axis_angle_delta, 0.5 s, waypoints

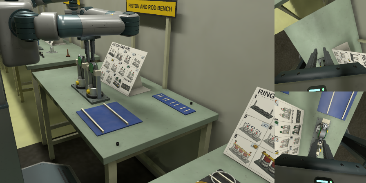R 418 -56 239, 0 0 -100, -99 -14 0, 21. L 499 384 326, 0 -1 -100, 96 -29 0, 26. Base. Camera -129 -1360 604, 52 77 -38, 83 -56 1

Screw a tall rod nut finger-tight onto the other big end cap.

right position: 0.0 0.0 0.0; rotation: 0.00 0.00 1.00 74.8
left position: 0.0 0.0 0.0; rotation: 0.25 0.05 -0.97 0.1
base: 0.0 0.0 0.0
